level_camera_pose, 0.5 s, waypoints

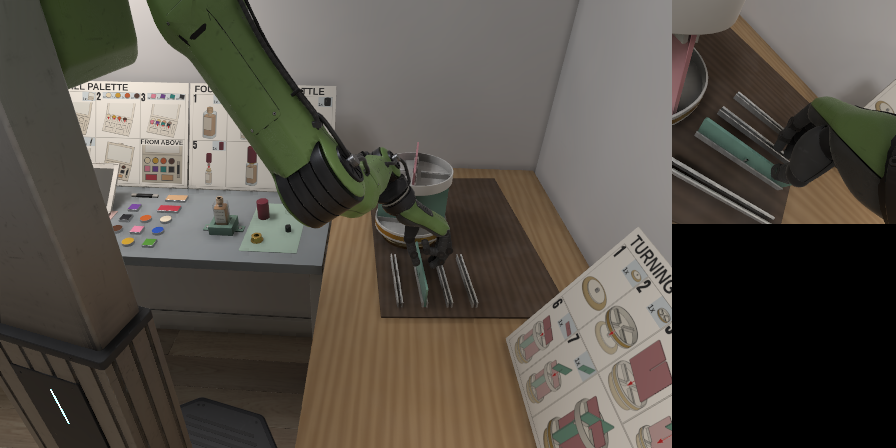R 176 585 748, 0 99 -13, 100 0 -1, 16, tips 15 31 125, 24 62 126, 6 63 126, -10 40 66. Base. Camera 670, 0 55 83, 100 0 0
R544646437500599487600500499016t500500500i500500500m500500500r500500500 B500500500

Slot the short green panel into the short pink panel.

R544656437500599486600500498017
